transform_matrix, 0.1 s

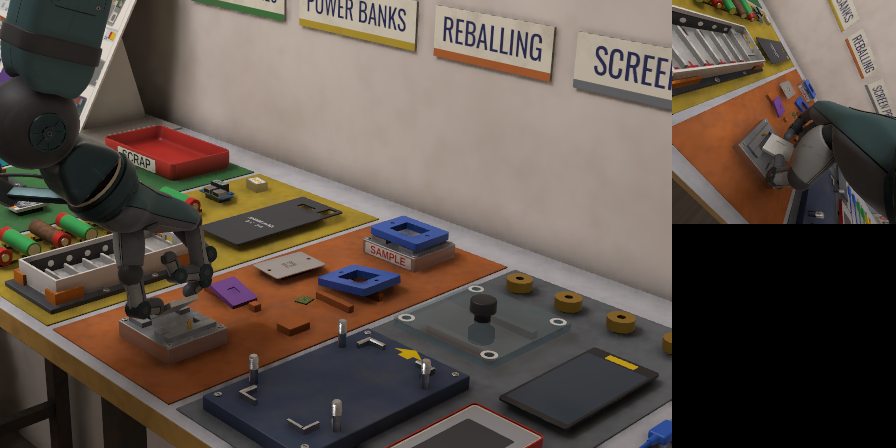R 365 229 33, 20 -10 -97, 62 78 5, 16, tips 17 25 107, 17 67 108, 6 44 67. Base. Camera 521 -715 480, -1 94 -35, 100 2 2
matrix: -0.759 0.619 0.202 0.365 0.614 0.784 -0.097 0.229 -0.218 0.051 -0.975 0.033; gripper: 0.016; thumb: 0.017 0.025 0.107; index: 0.017 0.067 0.108; middle: 0.006 0.044 0.067
base: 0.000 0.000 0.000

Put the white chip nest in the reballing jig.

matrix: -0.759 0.620 0.201 0.364 0.614 0.783 -0.097 0.229 -0.218 0.050 -0.975 0.033; gripper: 0.014; thumb: 0.017 0.026 0.106; index: 0.017 0.064 0.107; middle: 0.006 0.044 0.068
